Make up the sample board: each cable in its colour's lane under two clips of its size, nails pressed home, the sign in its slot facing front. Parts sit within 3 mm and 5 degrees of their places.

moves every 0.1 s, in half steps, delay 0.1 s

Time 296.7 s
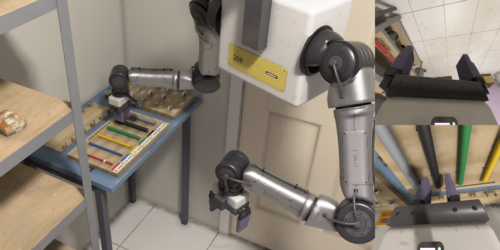C535 R439762646500600499452499412031e520711639 L531743492500600500566500425094e604705455

R521500606
R518500605
R518500605
R518498605
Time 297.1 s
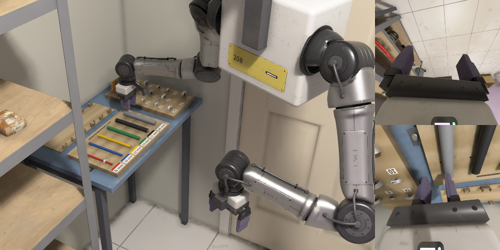C535 R443762668500600499452499412031e522705648 L532743492500600500566500425094e604705455

R519498607
R519500607
R518502605
R518504601
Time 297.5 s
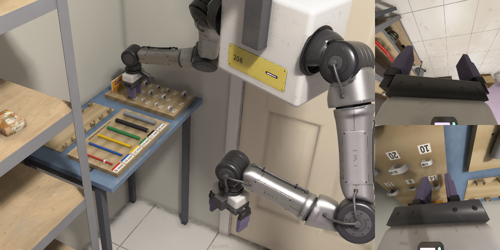C535 R447762691500600499452499412031e520699657 L531743492500600500566500425094e604705455

R516512586
R512522567
R506530538
R501528513
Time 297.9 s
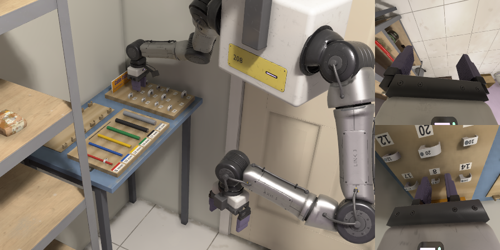C535 R450765708500600499452499412031e514694662 L531743492500600500566500425094e604705455

R501520502
hold
hold
hold
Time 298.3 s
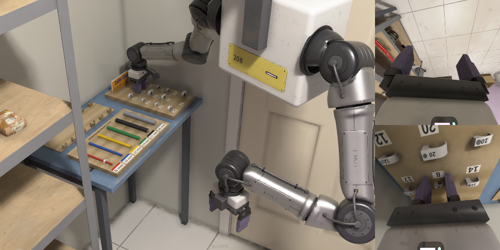C535 R450768709500600500452500412031e511694662 L531743492500600500566500425094e604705455

hold
hold
R501500497
hold
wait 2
